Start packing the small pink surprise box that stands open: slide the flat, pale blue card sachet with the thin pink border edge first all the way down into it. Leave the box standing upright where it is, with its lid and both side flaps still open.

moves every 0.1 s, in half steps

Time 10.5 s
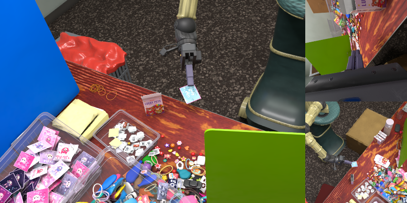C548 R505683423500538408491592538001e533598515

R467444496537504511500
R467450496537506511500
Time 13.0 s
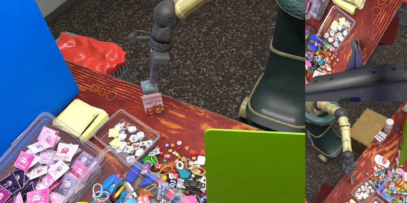C548 R474670421467594491486505599001e564586445

R499536503
R499544503
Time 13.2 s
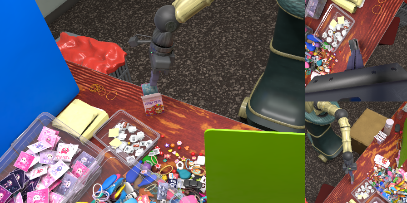C548 R474674421467594491486505599001e563588445

R499546503
R501542502
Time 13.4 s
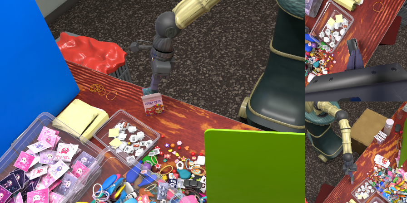C548 R474679421467594491486505599001e562590444

R501538502
R500526500
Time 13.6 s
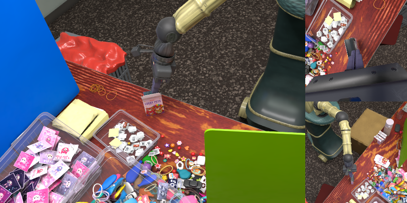C548 R474683421467594491486505599001e561592444

R500514500
hold
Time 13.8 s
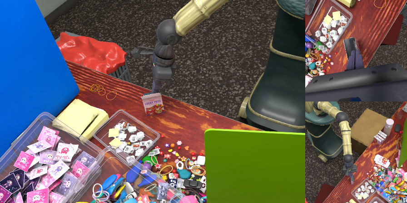C548 R474684421467594491486505599001e561593443

hold
R500500500
hold
R500500500500500500511
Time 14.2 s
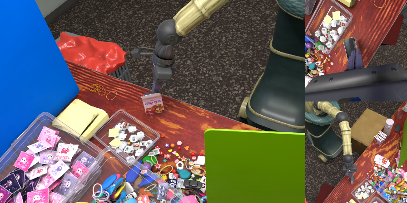C548 R474684421467594491486505599001e561594443

hold
hold
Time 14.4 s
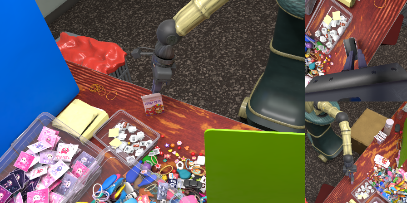C548 R474684421467594491486505599012e561594443

hold
R500498500
R501490502
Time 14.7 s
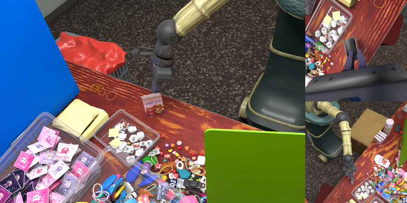C548 R474684421467594491486505599012e561594443

R501480502
R504464503
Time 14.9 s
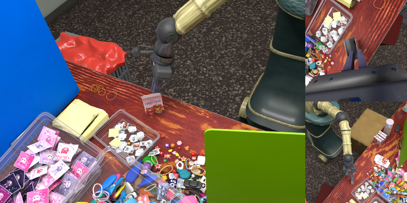C548 R474682422467594490486505599012e561592444

R506450504
R513440500502500499500
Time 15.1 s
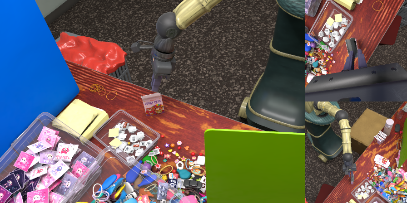C548 R474677422467594490486505599012e563589444

R522440491504500500538
R530440480505500502500
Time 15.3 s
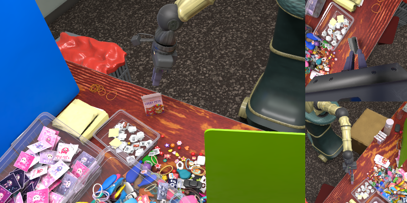C548 R476671421467594492486504599020e566585443

R535446476505500502540
R528458480505500502500
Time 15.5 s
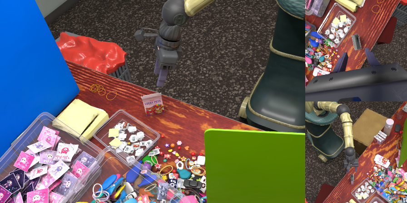C548 R480665418466594493486502599060e571582441

R518474487
R508488494503500501500
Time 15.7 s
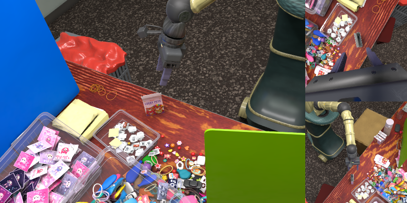C548 R482661417466594495486500599060e574581440

hold
R500500500
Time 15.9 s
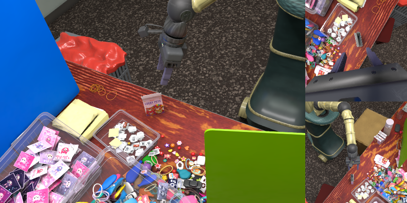C548 R483661417466594495486500599060e574581440

hold
hold
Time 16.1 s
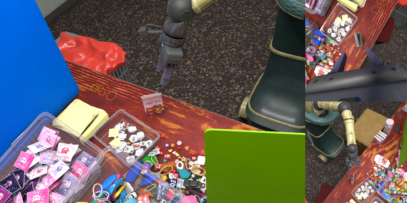C548 R483661417466594495486500599060e574581440

hold
hold
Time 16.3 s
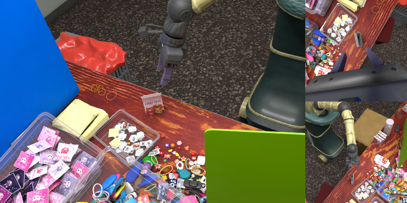C548 R483661417466594495486500599060e574581440

hold
hold
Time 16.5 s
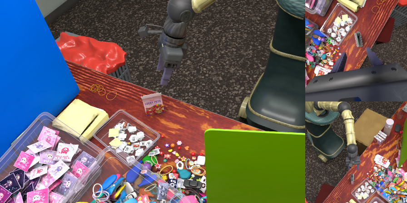C548 R483661417466594495486500599060e574581440

hold
hold
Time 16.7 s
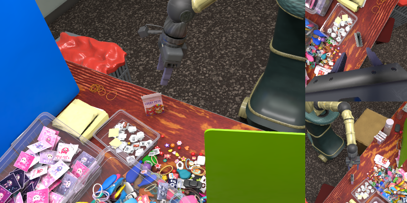C548 R483661417466594495486500599060e574581440

done
